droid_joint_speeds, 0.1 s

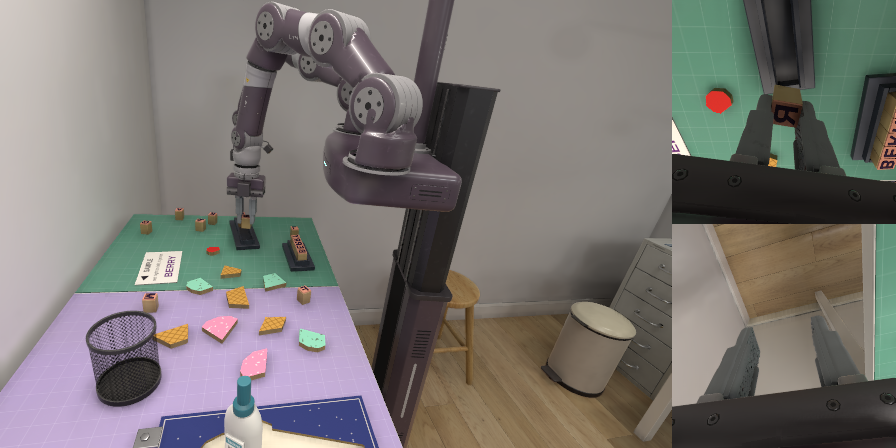R joints 34 67 -6 99 0 20 -39, 417 -427 983, 0 0 -100, -9 100 0, 49. L joints -43 51 20 91 -1 17 134, 349 -82 987, -1 1 -100, -100 1 1, 23. Torso joints 922. Base. Camera 196 852 1392, -10 -91 -39, -99 6 11

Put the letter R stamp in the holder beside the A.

[0.00, 0.00, 0.00, 0.01, 0.00, 0.00, 0.00, 0.47, -0.27, 0.49, -0.33, -0.76, -0.09, 0.59, 1.05, 1.00, 0.000, 0.000, 0.000, 0.00]
